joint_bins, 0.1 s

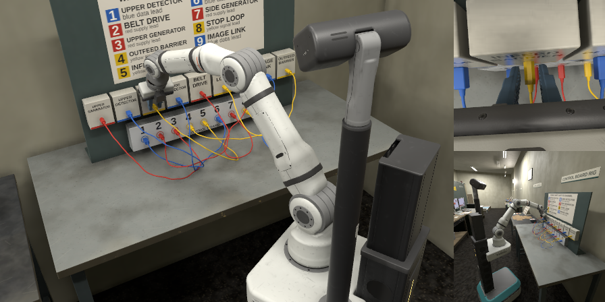R joints 9 32 75 -12 45 25, 764 -140 199, 45 -22 -87, -45 -89 -1, 24. Torso joints 428. Base. Camera -336 871 936, 52 -66 -54, -81 -59 -6

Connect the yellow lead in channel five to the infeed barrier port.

127 123 131 128 130 129 55 128 128 128 128
